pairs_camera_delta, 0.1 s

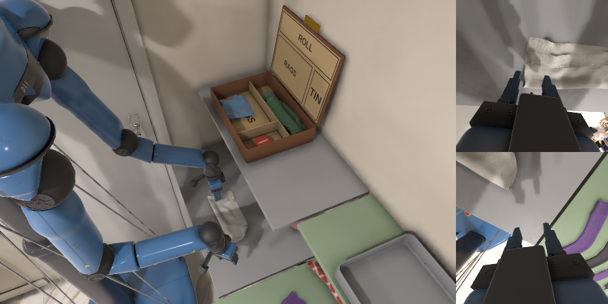R 1 375 1111, 24 58 78, 89 18 -41, 46. L -53 181 1376, 8 68 73, 31 68 -67, 47. Base. Camera 1196, -5 -65 -75

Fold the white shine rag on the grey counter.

R: position x=-1 y=+3 z=-3 rotation rx=-0.1 ry=+0.3 rz=-0.1 | L: position x=+0 y=+3 z=+2 rotation rx=-0.8 ry=-2.0 rz=-1.4 | base forward=+0 left=+0 turn_left=+0.0
